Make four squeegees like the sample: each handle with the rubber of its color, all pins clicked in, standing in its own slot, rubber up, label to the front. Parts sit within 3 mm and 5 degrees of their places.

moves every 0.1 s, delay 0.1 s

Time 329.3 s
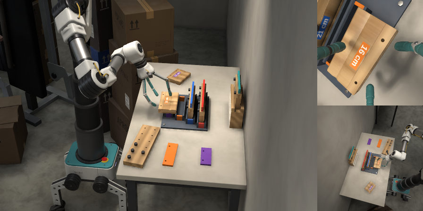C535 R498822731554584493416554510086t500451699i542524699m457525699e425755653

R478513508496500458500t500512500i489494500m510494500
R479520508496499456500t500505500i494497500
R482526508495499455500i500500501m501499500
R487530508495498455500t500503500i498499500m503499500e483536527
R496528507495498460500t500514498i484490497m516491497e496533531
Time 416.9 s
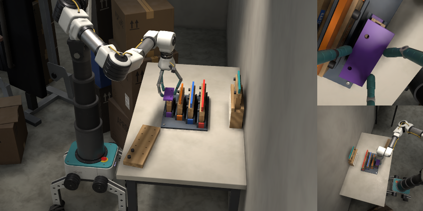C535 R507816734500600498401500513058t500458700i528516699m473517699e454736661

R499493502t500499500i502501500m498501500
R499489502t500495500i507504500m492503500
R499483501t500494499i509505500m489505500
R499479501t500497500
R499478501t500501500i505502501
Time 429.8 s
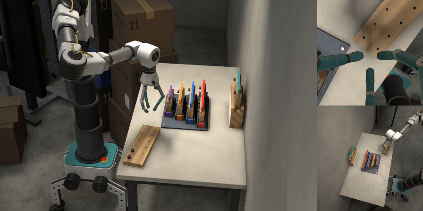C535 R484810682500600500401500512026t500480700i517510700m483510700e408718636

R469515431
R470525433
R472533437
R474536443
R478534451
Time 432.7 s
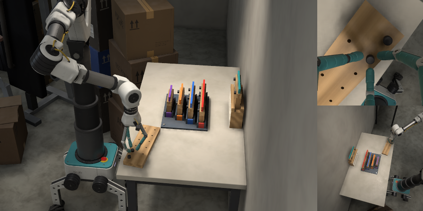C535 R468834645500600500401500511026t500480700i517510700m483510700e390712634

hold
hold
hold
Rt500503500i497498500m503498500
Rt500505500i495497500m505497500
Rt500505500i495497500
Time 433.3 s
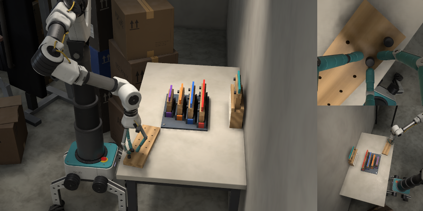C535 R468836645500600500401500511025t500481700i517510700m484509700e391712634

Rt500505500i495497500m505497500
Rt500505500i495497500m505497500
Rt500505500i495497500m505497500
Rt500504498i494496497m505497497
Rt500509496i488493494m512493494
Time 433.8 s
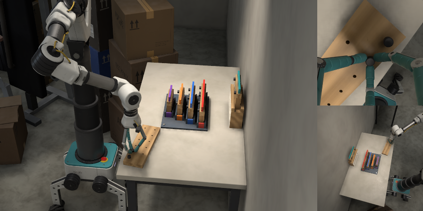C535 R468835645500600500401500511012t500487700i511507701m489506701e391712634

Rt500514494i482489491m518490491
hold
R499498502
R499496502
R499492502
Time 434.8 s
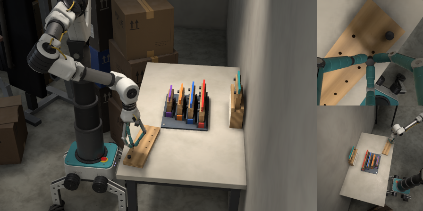C535 R468828648506600499401506511010t500488699i510506699m491506699e387709634

R502479555498500476500
R503484560498500474500
R504487562499500473500
R504489562499499473500
R504491562499499473500
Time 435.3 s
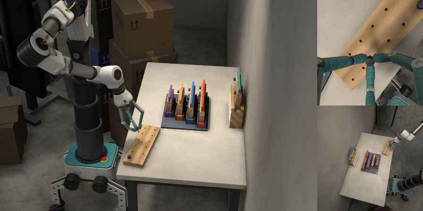C535 R472820668538592494408539511010t500488699i510506699m491506699e379703635

R506494562498499472500
R509496563498499471500
R513500568498499468500e542557503
R517502574498499464500e559576512
R522504579497498461500
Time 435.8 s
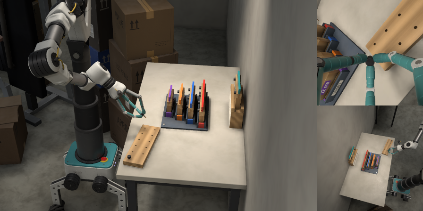C535 R478819693571570490430571508010t500488699i510506699m491506699e387716635

R524505580497499460500
R524507573498499463500
R525508561498500467500
R526509543498500473500
R527509526498500480500
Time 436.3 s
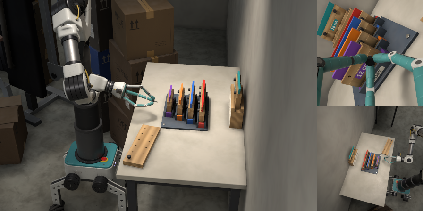C535 R492819723597523489478597503010t500488699i510506699m491506699e415759654

R522508512499500487500
R516506505499500492500
R509503501m515488493
hold
hold
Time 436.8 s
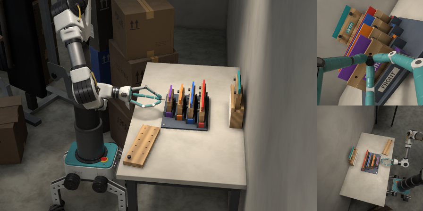C535 R498821725599510489490599501010t500488699i510506699m491506699e419765660

R500499501
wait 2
R502500500e504497499
R505500500500500499500
R507500500
R507500500
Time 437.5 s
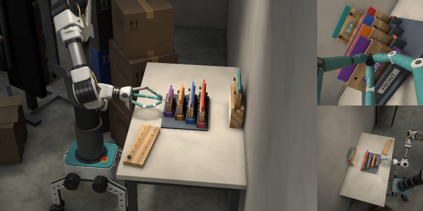C535 R499821725599510489490600501010t500488699i510506699m491506699e420765660

R507500500
R508500500
R510500500
R510499500
R507499500
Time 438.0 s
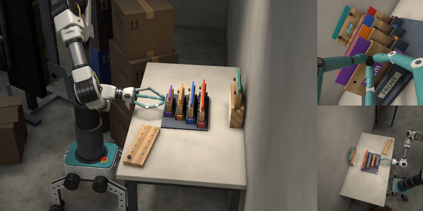C535 R503822725599509489491600501010t500488699i510506699m491506699e421765660

hold
hold
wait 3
Ri483488492m515488493
R499499500
hold
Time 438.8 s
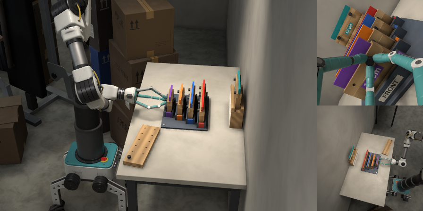C535 R505822724599510489491600501010t500488699i510506699m490505699e422764660

hold
hold
Rt500507498i492494497m508494497
Rt500501500i500500501m501500500
Rt500499500i501500500m499500500
Rt500498500i501501500m499501500
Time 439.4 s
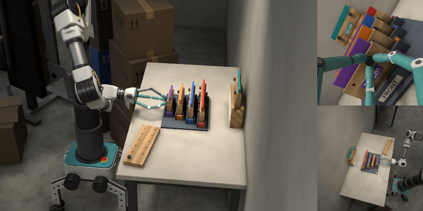C535 R505822724599509489491600501012t500487699i511507700m489506699e422764660

Rt500498500i502501499m498500500
Rt500498500m498501500
Rt500496500i505502500m495503500
hold
hold
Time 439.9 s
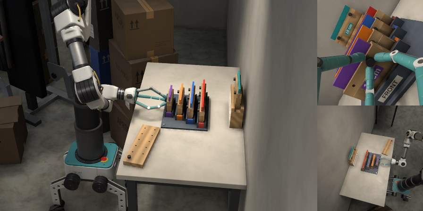C535 R505822724599509489491600501019t500484699i513508699m486508699e422764660

Rt500499500
R497499502
R492499502
R487499503
R484500503
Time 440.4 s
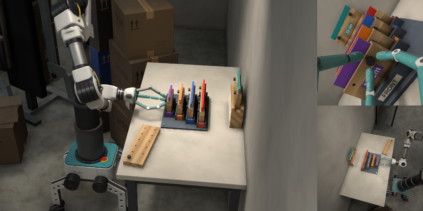C535 R504822724599510489491600501025t500481699i516509700m483510699e421764660

R487498507
R493494514
R500492516
R504493512
R508496506
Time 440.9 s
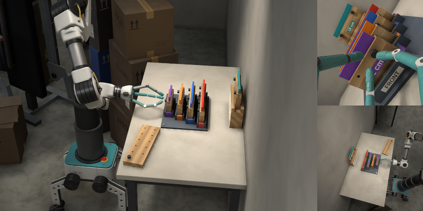C535 R501820728599510489490600501025t500481699i516509700m483510699e421767662

R511497502e507496500
R514497500
R516497499
R516497499
R515497499i501501501
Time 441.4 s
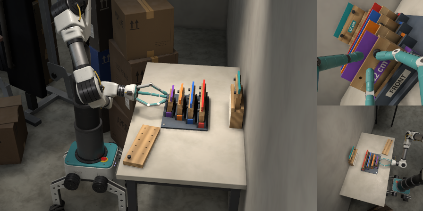C535 R505820728599510489490600501025t500481699i515509698m483510699e423766662

R515497500
Ri503501503
Ri503502504
R512498501i504502505
hold
Ri505502506
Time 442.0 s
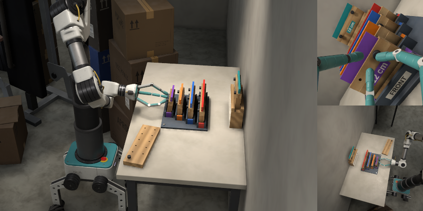C535 R506820728599511488490599501024t500481699i515509697m483510699e423766662

Ri505503506
R510498501
R508498501i505504506
R502497501500499500500i506504506
R495496501500499502500
R485492498501499508500
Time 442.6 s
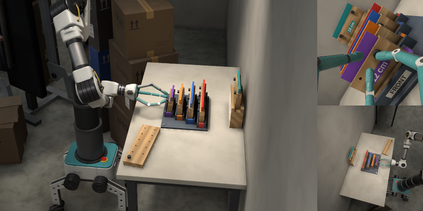C535 R505819728599511488489599502025t500481699i516509700m483510699e423766662

R476489493502499515500i506503503
R470485482503500526500i503501500e478458461
R469483470503500534500i497498497e473440452
R474484458504500541500i496497496
R479487450505500544500
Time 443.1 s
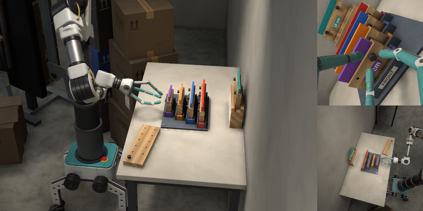C535 R496817721591541489459591505027t500481699i519511702m483510699e414749647

R483489450505500543500
R486490454505500540500
R488491457505500537500
R489493459505500536500
R490494459505500535500
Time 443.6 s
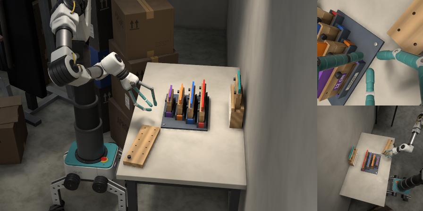C535 R487817701554584493416554509026t500481699i517509700m483510699e402721636

R489495456505500535500
R487496449504500535500
R484496443504500531500
R480497437503500524500
R477499433503500515500
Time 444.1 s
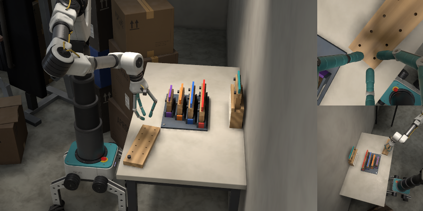C535 R481817682514599498402514511026t500481699i517509700m483510699e400714635

R475504430
R475510428
R475518428
R477523433499501501500
R480524441
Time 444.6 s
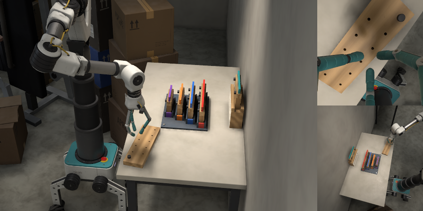C535 R470821651501600501401501512026t500481699i517509700m483510699e387708634

R484521453
R488515467499500500500
R492509480
hold
hold
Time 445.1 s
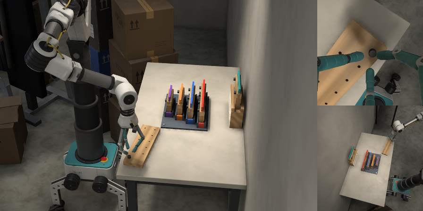C535 R465828635500600501401500512026t500481699i517509700m483510699e385708634

hold
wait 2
R499502501
R499506501
R499512501
R499516502
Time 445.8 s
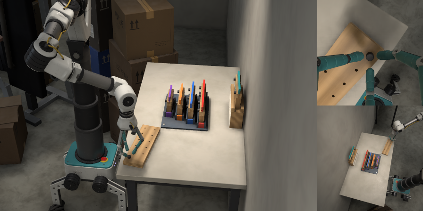C535 R464830634500600500401500512026t500481699i517509700m483510699e385708634

R499515502
R499511501
R499506501
hold
R499500502
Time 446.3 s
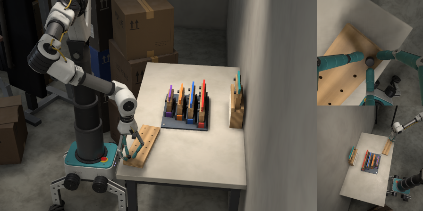C535 R464835634500600500401500512026t500481699i517509700m483510699e388710634

hold
hold
Rt500505500i495498500m504498500
hold
Ri495498500m504498500
Rt500505500i495497500m504497500
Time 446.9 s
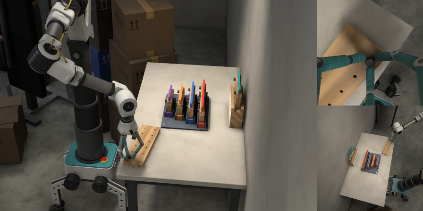C535 R464836634501600500401500512017t500486699i513507700m487508699e388710634

Ri495497500m504497500
Rt500505500i495497500m504497500
Rt500503499i495497498m505497498
Rt500508497i488493495m512494495
Rt500513494i482490491m518490492
hold
